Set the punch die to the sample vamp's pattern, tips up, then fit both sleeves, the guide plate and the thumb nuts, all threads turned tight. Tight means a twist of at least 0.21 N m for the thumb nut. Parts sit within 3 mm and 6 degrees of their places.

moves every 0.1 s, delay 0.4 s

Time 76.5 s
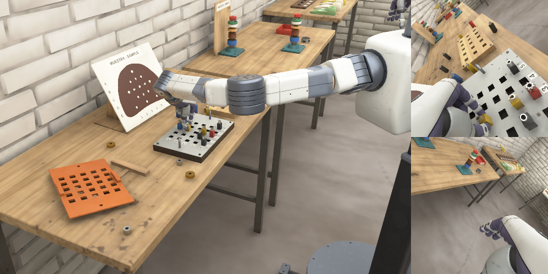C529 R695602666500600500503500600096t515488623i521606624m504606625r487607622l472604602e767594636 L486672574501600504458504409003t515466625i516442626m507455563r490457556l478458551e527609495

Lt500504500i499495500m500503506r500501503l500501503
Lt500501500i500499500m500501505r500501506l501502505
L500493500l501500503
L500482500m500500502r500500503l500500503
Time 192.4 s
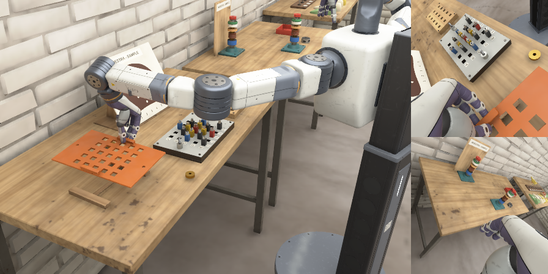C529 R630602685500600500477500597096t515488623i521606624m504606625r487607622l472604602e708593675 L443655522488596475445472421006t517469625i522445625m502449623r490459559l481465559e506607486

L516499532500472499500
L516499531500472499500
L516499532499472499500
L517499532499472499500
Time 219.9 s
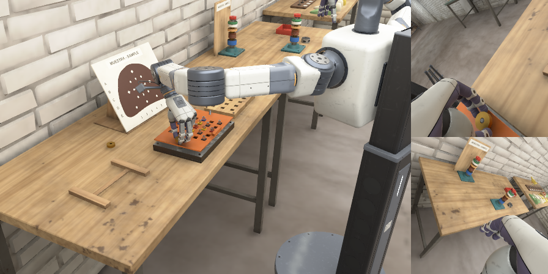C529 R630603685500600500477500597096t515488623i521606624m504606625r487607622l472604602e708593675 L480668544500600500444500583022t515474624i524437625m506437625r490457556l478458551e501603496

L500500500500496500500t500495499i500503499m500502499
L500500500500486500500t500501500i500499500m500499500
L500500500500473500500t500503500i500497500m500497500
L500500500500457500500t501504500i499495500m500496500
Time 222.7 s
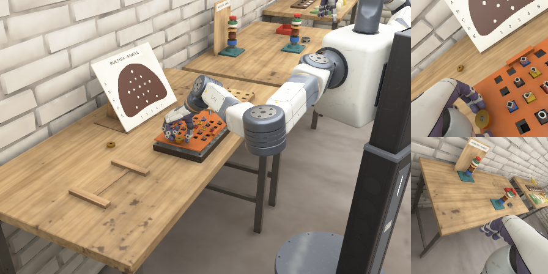C529 R630602684500600500477500597096t515488623i521606624m504606625r487607622l472604602e708593675 L480669544501600500596499471036t515479624i523427626m507428625r490460566l478461560e533614458

Re499500500 L500500500499435499500e464484551
L500500500499441499500
L500499499498449499500
L501500500499463499500
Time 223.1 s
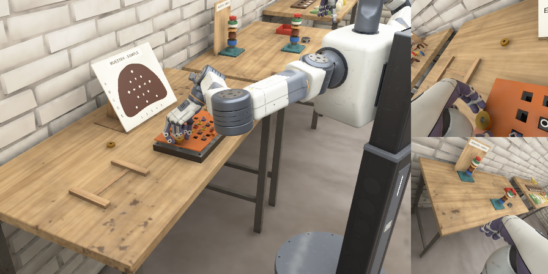C529 R630602685500600500477500597096t515488623i521606624m504606625r487607622l472604602e708593675 L480669544500600501586500550036t515479624i523427626m507428625r490460566l478461560e514609474

L501500500499481499500
hold
hold
hold
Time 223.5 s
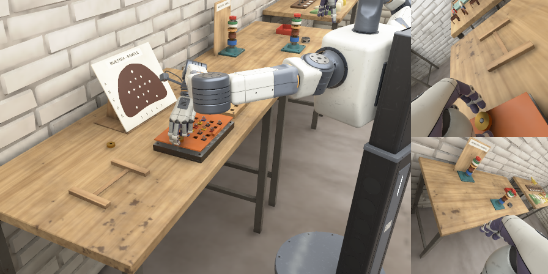C529 R630602685500600500477500597096t515488623i521606624m504606625r487607622l472604602e708593675 L480669544499600500526500597036t515479624i523427626m507428625r490460566l478461560e504605490

L500500500501501500500t500495500i500505500m500505500
L499500500501502500500
Li500505500
L500500500t500501500i500506500m500505500
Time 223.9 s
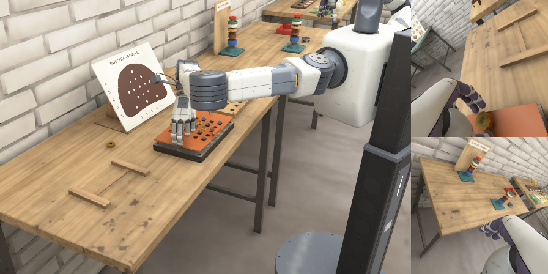C529 R630602685500600500477500597096t515488623i521606624m504606625r487607622l472604602e708593675 L480669544500600499509501600036t515479624i523427626m507428625r490460566l478461560e502605492

Li500505500m500505500
Li500506500
Lt501497499i500502499m500501499
L500500501500502500500t501488498i500505498m499504498r500500498l501500498
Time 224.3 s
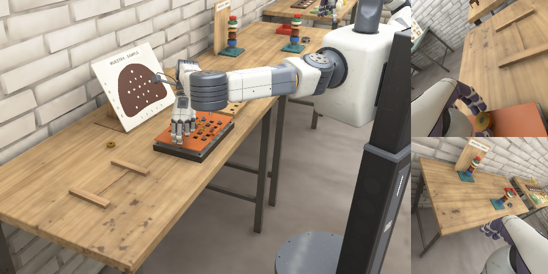C529 R630602685500600500477500597096t515488623i521606624m504606625r487607622l472604602e708593675 L480669544500600500511500599028t515476624i523433626m507433625r490460566l478461560e503605492

L500500501500513500500t502481496i499508497m499507497r500500497
L500500501500526500500t502480495i499510497m499509497l501500497
L500500500500542500500t501481495i498511497m500510497r500500497
L500500500500554500500i498512497r500500497l500500498
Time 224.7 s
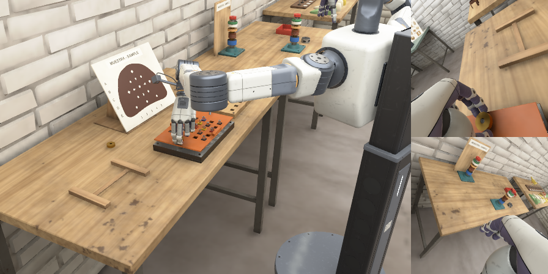C529 R630602684500600500477500597096t515488623i521606624m504606625r487607622l472604602e708593675 L480669543500600500511500599026t515477624i524436626m507436625r490460566l478461560e503605492

L500500500500561500500l500500498
L500500500500564500500r499500497l500500498
L500500500500566500500e549519445
L501500500500566501500r500499497l500499498
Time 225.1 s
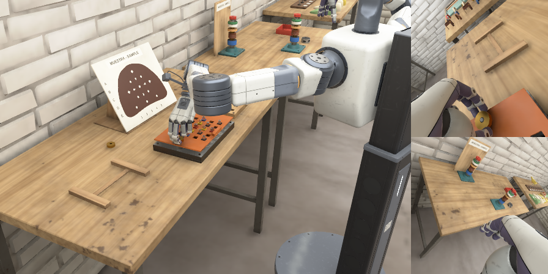C529 R630602685500600500477500597096t515488623i521606624m504606625r487607622l472604602e708593675 L480669544500600500549500587022t516474624i524436625m506437625r491460562l479460557e505606488

L501500501501562501500
L501500500501557500500
L501500500501553500500t499482495r499499498l500499498
L501500500501549500500e524500485
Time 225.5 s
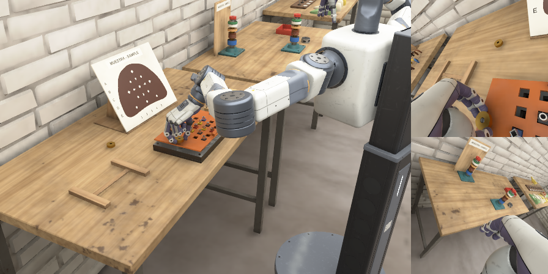C529 R630602685500600500477500597096t515488623i521606624m504606625r487607622l472604602e708593675 L480669544501600499598499521022t516474624i524437626m506437625r490460559l479460554e518611470

L501500499501546500500
L501500499501545499500r500498499e504501498
L500500499500545499500
L500500499500545499500
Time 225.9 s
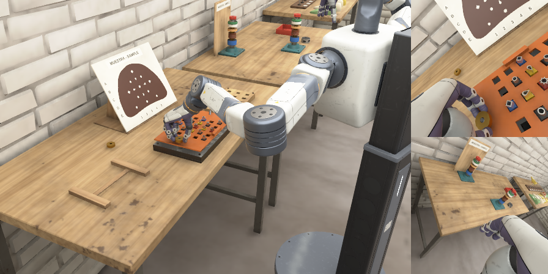C529 R630602685500600500477500597096t515488623i521606624m504606625r487607622l472604602e708593675 L480669544500600499586500449022t516474624i524437626m506437625r490459557l478459552e535614457

L500501499500547499500e481502512
L500501499501551499500
L500500499500555498500
L500500499500560498500
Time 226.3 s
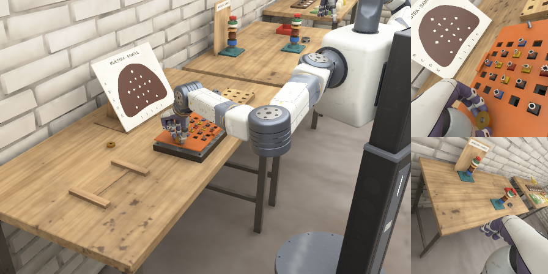C529 R630603685500600500477500597096t515488623i521606624m504606625r487607622l472604602e708593675 L480669544499600499542499409022t515473624i524436626m506437625r490457556l478459551e537614456

L500501499499564499500
L500500499500565499500
L500500499499566499500
L500500499499566498500
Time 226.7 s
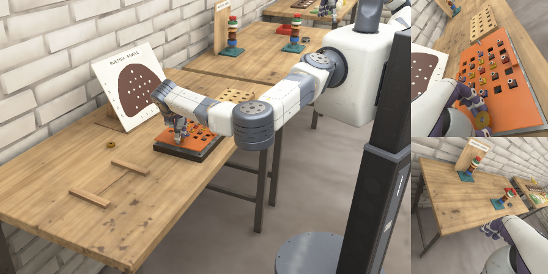C529 R631603685500600500477500597096t515488623i521606624m504606625r487607622l472604602e708593675 L480669544499600500475499403022t515473624i524436626m506436625r490457556l478459551e528614461

L500500499499566499500
L500500499499565499500e477490540
L500500499499564500500
L500500499499564500500
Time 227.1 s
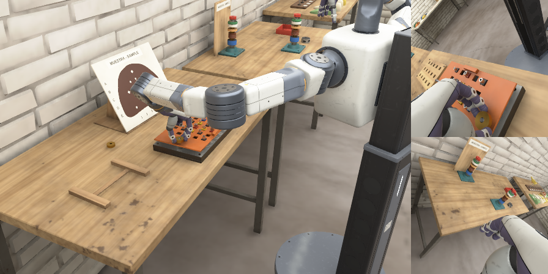C529 R630603685500600500477500597096t515488623i521606624m504606625r487607622l472604602e708593675 L480669544499600501411499455022t515473624i524436626m506436625r490457556l478459551e513608476

L500500500499560500500e492494519
L499500500499552500500
L499500500499537500500
L500500500500520500500
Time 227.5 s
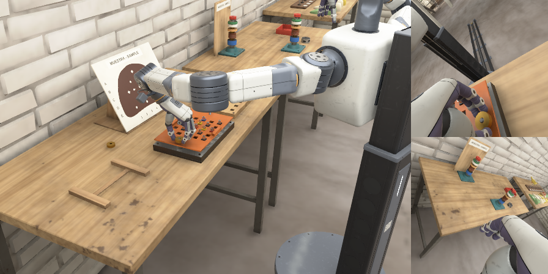C529 R630603685500600500477500597096t515488623i521606624m504606625r487607622l472604602e708593675 L480669544500600501408499539022t515474624i524437626m506437625r490457556l478459551e503605491

hold
hold
hold
L500500500500499500500t500485496i499509497m500507497
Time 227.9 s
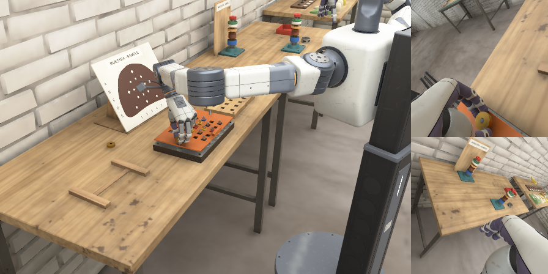C529 R630603685500600500477500597096t515488623i521606624m504606625r487607622l472604602e708593675 L480669544500600500448500585022t514474624i524437626m506437625r490457556l478459551e501603496

L500500500500496500500t500494499i499503499m500503499
L500500500500486500500t500501500i500499500m500499500
L500500500500473500500t500503500i500497500m500497500
L500500500500457500500t500504500i500495500m500495500
L500500500500446500500t501506500i500490500m500491500r500501502l500501503e506501489
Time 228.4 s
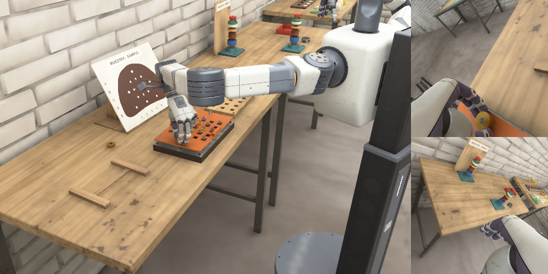C529 R630602685500600500477500597096t515488623i521606624m504606625r487607622l472604602e708593675 L480669544500600500450500587022t515474624i524437626m506437625r490457556l478459551e501603496

L500500500501439500500t501503500i500493500m500493500r500502506
L500500500501436500500t501500500m500496500r500502504l501502506
L500500500501435500500r500503504
L500500500500435500500r500502504l500500503
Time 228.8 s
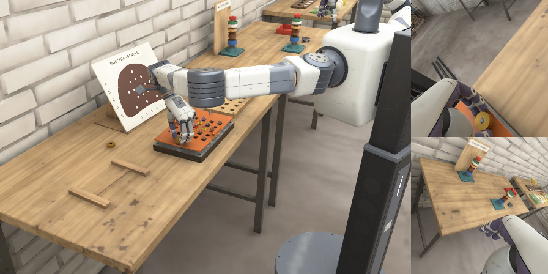C529 R630602685500600500477500597096t515488623i521606624m504606625r487607622l472604602e708593675 L480669544500600500425500566028t514477624i524434626m506434625r490457556l478459551e501604495

L500500500500435500500l500500502
L500500500501436500500l500500502
L500500500501435501500r500499502e542515455
L501500500501435501500
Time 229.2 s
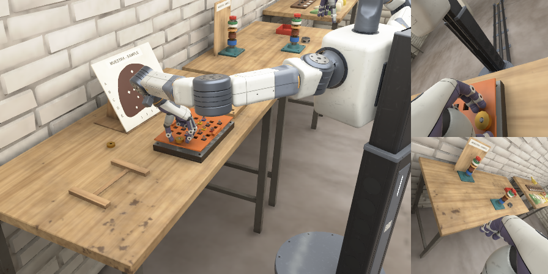C529 R630602685500600500477500597096t515488623i521606624m504606625r487607622l472604602e708593675 L480669544500600500401500489037t515480624i524427626m506427625r490459561l479461557e506606486

L501499500501438501500e544516464
L500499500501441501500
L500499501501447501500r500500501
L500500500501451501500
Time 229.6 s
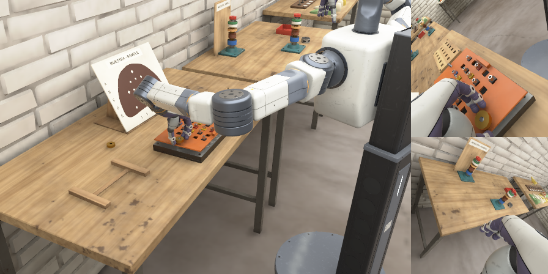C529 R630602685500600500477500597096t515488623i521606624m504606625r487607622l472604602e708593675 L480669544500600499444499417037t515479624i524427626m506427625r490461564l478461559e519611469

L500499500500454501500e516496490
L500499500500455500500e509503495
L500500501501455500500
L500500500501455500500e494504505
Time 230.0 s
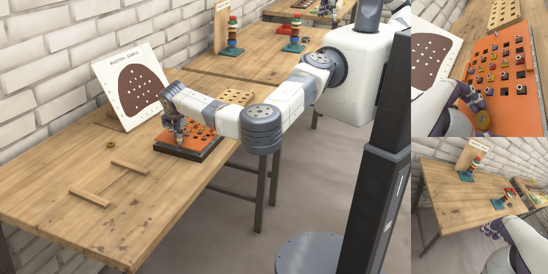C529 R630602684500600500477500597096t515488623i521606624m504606625r487607622l472604602e708593675 L480669544500600499519499402037t515479624i524427626m506427625r490460566l478461559e534614458

L500500500500452500500
L499499500500448500500e472500519
L499500501500444500500
L499500501500439500500
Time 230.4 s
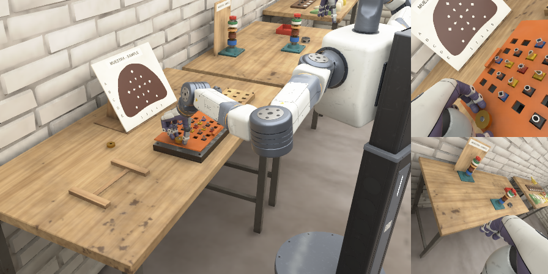C529 R630603685500600500477500597096t515488623i521606624m504606625r487607622l472604602e708593675 L480669544500600500571499430037t515479624i524427626m506427625r490460566l478461559e538614455

L499501500499435500500
L499500499499434500500
L500500500498434500500
L500500500499435499500e465485552
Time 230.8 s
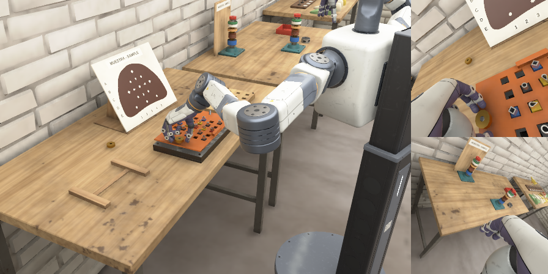C529 R630602685500600500477500597096t515488623i521606624m504606625r487607622l472604602e708593675 L480669544501600501599499489037t515479624i524427626m506427625r490460566l478461559e529614461

L501500500499441499500
L501500499499449499500
L501500500499463499500
L500500500499481499500
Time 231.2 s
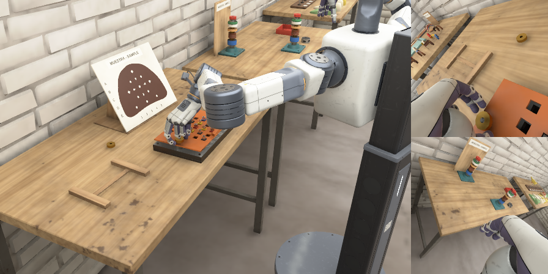C529 R630603685500600500477500597096t515488623i521606624m504606625r487607622l472604602e708593675 L480669544499600501573500568037t515479624i524427626m506427625r490460566l478461559e510608479

hold
hold
hold
L500500500500501500500t500495500i500506500m500505500
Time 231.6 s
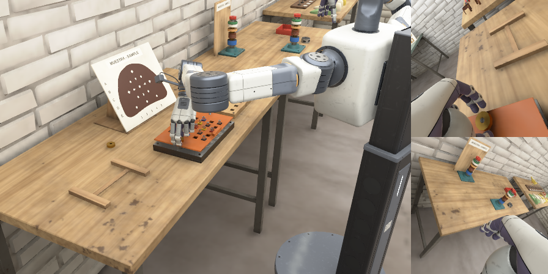C529 R630603685500600500477500597096t515488623i521606624m504606625r487607622l472604602e709593675 L480669544500600500514500599037t515479624i524427626m506427625r490460566l478461559e503605492

L500500500501502500500
Lt500495500i500507500m500505500
L500500500500501500500t499500500i500507500m500506500
Lt500501500i500507500m500505500
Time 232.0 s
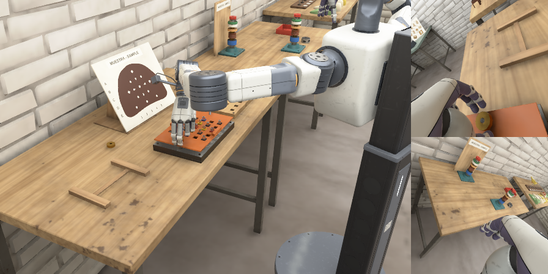C529 R630602685500600500477500597096t515488623i521606624m504606625r487607622l472604602e709593675 L480669544500600499509501600036t515479624i524427626m506427625r490460566l478461559e502605492

Li499507500m500506500
Li499501499m500506500
L500500501500502500500t500494499i499505498m500502499
L500500501500513500500t501486497i499508497m500504497r500499498l501500498
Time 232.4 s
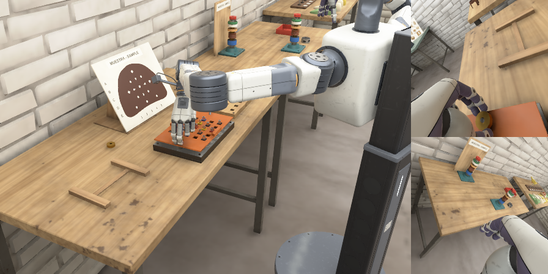C529 R630602685500600500477500597096t515488623i521606624m504606625r487607622l472604602e709593675 L480669544500600500511500599026t515476625i524436626m506434626r490460566l478461559e503605492

L500500501500526500500t501479495i498512497m499507496r500500497
L500500500501542500500t501482495i498511497l501500497
L500500500501554500500t500486496i498510497m500507497r500500497
L500500500500562500500r500500497l501500498
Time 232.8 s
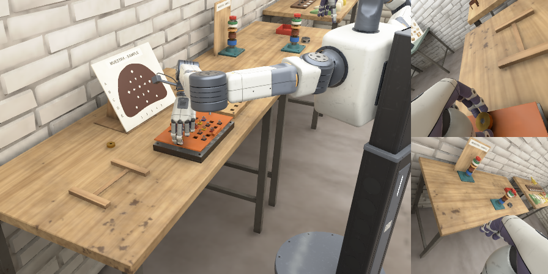C529 R630602684500600500477500597096t515488623i521606624m504606625r487607622l472604602e708593675 L480669543500600500513500599024t515476625i524437626m506437626r490460566l478461559e502605492

L501500500500565500500t501485496i498511496m500507497r500500497l500500498e539516450
L501500501500565500500t501482495i498512496m500508497r500500497l500500498e548521447
L501500501500565500500t501480495m499509497r500500497l500500498
L501500500500562500500l500499498
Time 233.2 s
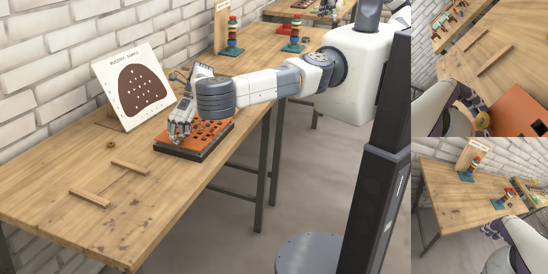C529 R630602685500600500477500597096t515488623i521606624m504606625r487607622l472604602e709593675 L480669544500600500565499576022t515474624i524438626m506437625r490460563l479461556e507606484

L502500499501558501500r500499498l500499498
L501500499501552500500i498513496m500509496l500499498e535504477
L501500499501548500500
L500500499501545499500t501482495r499499499l500499499e513500492
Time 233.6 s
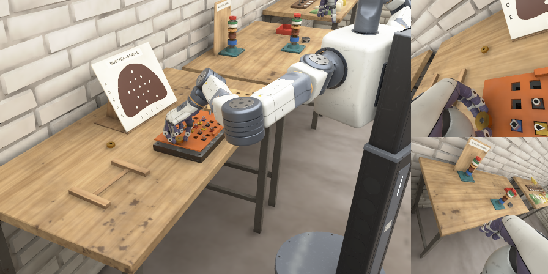C529 R630602685500600500477500597096t515488623i521606624m504606625r487607622l472604602e708594675 L480669544501600499600499500021t515474624i524438626m506437625r490460559l479460554e523613465

L501500499501545499500
L500500499501545499500
L500500499501545499500m500510496r500499499e489503507
L500500499500547499500
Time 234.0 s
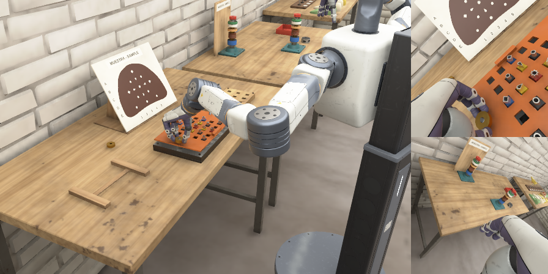C529 R630602685500600500477500597096t515488623i521606624m504606625r487607622l472604602e708593675 L480669544500600499577499436021t515473624i525437626m506437625r491459558l479459552e537615456

L501500499500551499500
L501501499500555499500
L501500499500560499500
L500500499500564498500
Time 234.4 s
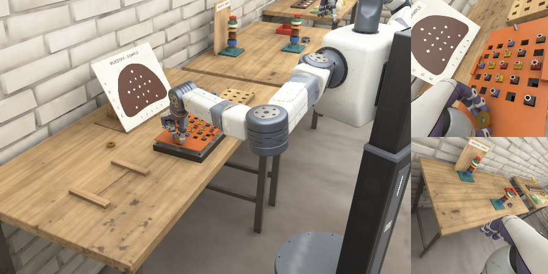C529 R630602685500600500477500597096t515488623i521606624m504606625r487607622l472604602e708593675 L480669544499600499528499404021t515473624i525437626m506437625r490458557l478459551e536614456

L500500499499565498500
L500500499499566499500
L500500499499566499500
L500500499499566499500e471488544
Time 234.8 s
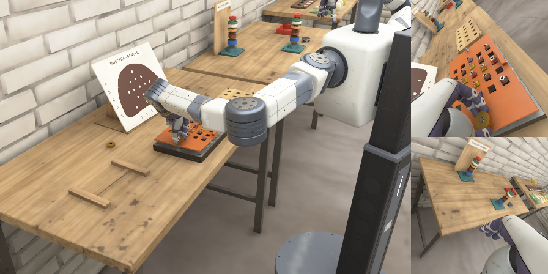C529 R630603685500600500477500597096t515488623i521606624m504606625r487607622l472604602e708593675 L480669544498600500456499410021t515473624i525438626m506437625r490458556l478459551e524613464

L500500499499565499500t501484495i497512496m500509496r500499499
L500500499499564499500t501486496i497511496m500508497
L499500499499564500500m500507497e488493527
L499500500500559500500t502486496i498509497
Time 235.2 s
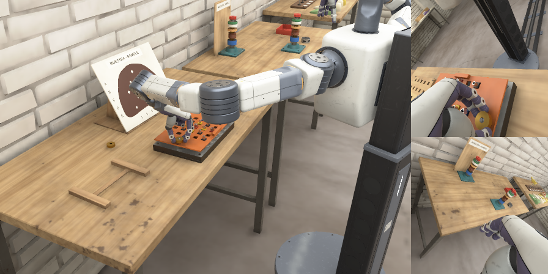C529 R630603685500600500477500597096t515488623i521606624m504606625r487607622l472604602e708593675 L480669544499600500403499476021t515473624i525438626m506437625r490458556l478459551e509607481

L499500500500552500500t502484496i498510497
L499500500500537499500t502482495m500508497
L500500500499520500500t502480494i497512496m500509496
Lt502485497i498509497m500506498
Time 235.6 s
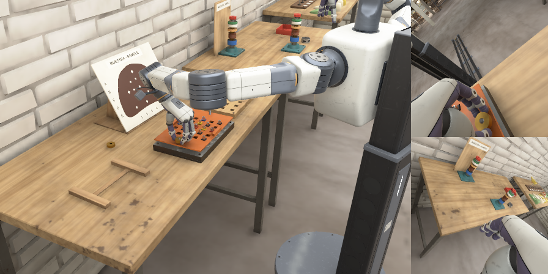C529 R630603685500600500477500597096t515488623i521606624m504606625r487607622l472604602e709593675 L480669544500600500418500558021t514475624i524439626m506437625r490457556l478459551e502604493

L500500501500501500500t502486497
hold
hold
L500500500500499500500t501489497i498508498m500505498
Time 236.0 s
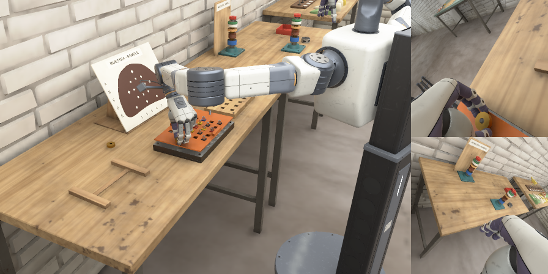C529 R630602685500600500477500597096t515488623i521606624m504606625r487607622l472604602e708593675 L480669544500600500450500587021t515474624i524438626m507437625r490457556l478459551e501603496

L500500500500496500500t500496499i499503499m500502499
L500500500500485500500t500501500i500499500m500499500
L500500500500473500500t500503500i500497500m500497500e501498499
L500500500500457500500t500505500i500495500m500495500
L500500501500446500500t501507500i500489499m500491500r500501502l500501503
L500500500501438500500t501503500i500491499m500493500r500502506
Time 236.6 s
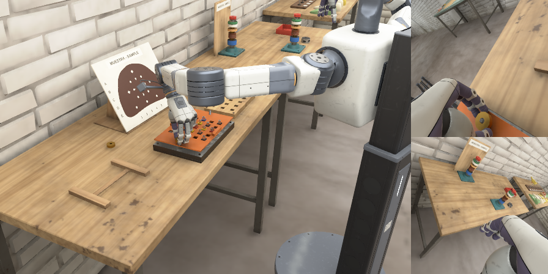C529 R630602685500600500477500597096t515488623i521606624m504606625r487607622l472604602e708593675 L480669544500600500449500586022t515475624i524438626m507437625r490457556l478459551e501603496

L500500500501436500500t500499500i500495500m500496500r500501505l501502506
L500500499500435500500r500501503
L500500500500435500500r500502503l500500503
L500500500500435500500t500499500r500502503l500500502
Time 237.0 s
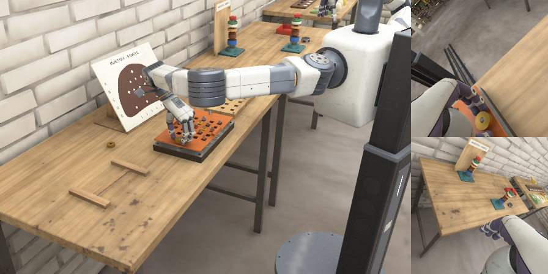C529 R630603685500600500477500597096t515488623i521606624m504606625r487607622l472604602e708593675 L480669544500600499414500551033t515480624i524432626m507431625r490457556l478459552e502604494

L500500500501435501500i500501500r500501503l500500502
L500500499501435501500e543517455
L500499500501435501500r500499502
L501500501501438500500
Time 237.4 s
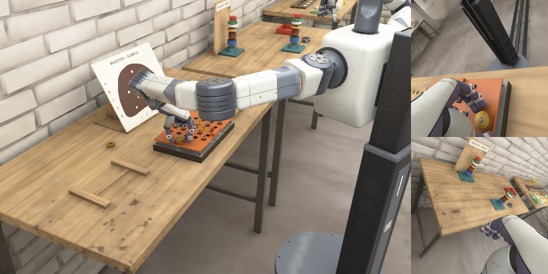C529 R630602685500600500477500597096t515488623i521606624m504606625r487607622l472604602e708593675 L480669544500600499405500468037t515479624i524427626m507427625r490459562l479461557e508607482

L501500501501442501500
L501500500501446501500e533504478
L500499500501451501500
L500499500501454501500
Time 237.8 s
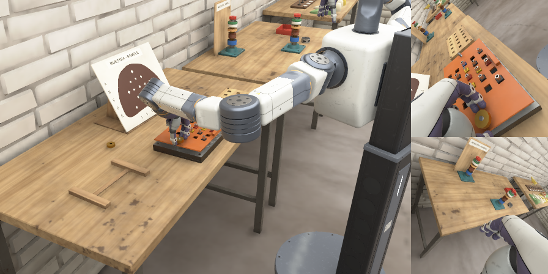C529 R630602684500600500477500597096t515488623i521606624m504606625r487607622l472604602e708593675 L480669544500600499463499407036t515479624i524428626m507427625r490460565l478461559e523613465

L500500501500455500500e508502496
L500500501500455500500
L499499501500455500500e493507505
L500500500500452500500
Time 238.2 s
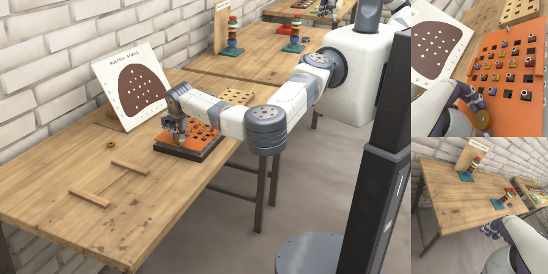C529 R630602685500600500477500597096t515488623i521606624m504606625r487607622l472604602e708593675 L480669544500600500534500406036t515479624i524428626m507427625r490460566l478461559e536614456

L499500500500448500500
L499500500500444501500
L499500500500439500500
L499500500499436500500
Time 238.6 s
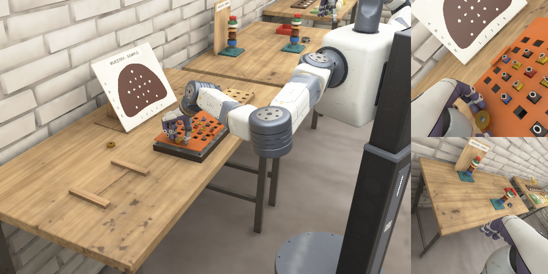C529 R630602685500600500477500597096t515488623i521606624m504606625r487607622l472604602e708593675 L480669544501600499581499441036t515479624i524428626m507427625r490460566l478461559e537615456

L499500500499435500500
L500500500499435500500
Re499500500 L501500500499435499500e465485551
L501500500499440499500
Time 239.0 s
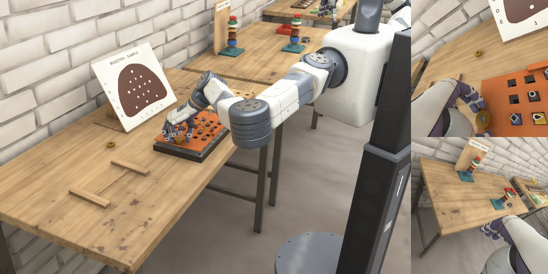C529 R630602684500600500477500597096t515488623i521606624m504606625r487607622l472604602e708593675 L480669544500600501600500510036t515479624i524428626m507427625r490460566l478461559e524612464

L500499500499449499500
L501500500499464499500
L501500500499481499500
hold
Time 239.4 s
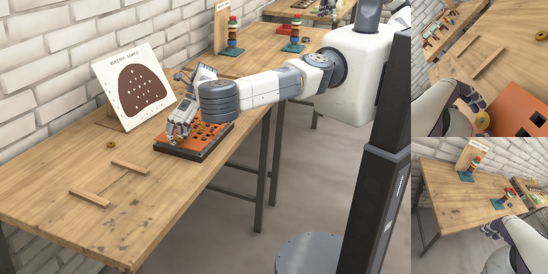C529 R630602685500600500477500597096t515488623i521606624m504606625r487607622l472604602e708593675 L480669544499600501558499582036t515479624i524428626m507427625r490460566l478461559e507607484

L500500500
hold
Lt500495500i500507500m500505500
L500500500501501500500
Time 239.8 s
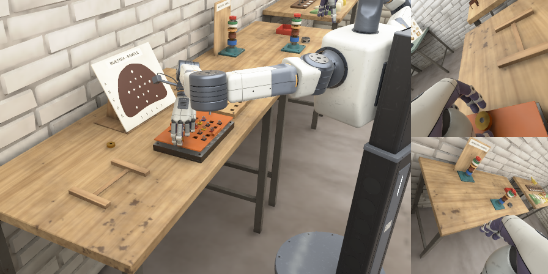C529 R630602685500600500477500597096t515488623i521606624m504606625r487607622l472604602e708593675 L480669544500600500510500600036t515479624i524428626m507427625r490460566l478461559e502605492

L500500500501502500500t500495500i500507500m500505500
L500500500500502500500t500501500i499507500m500505500
Lt500501500i500507500m500505500
Li500502499m500505500
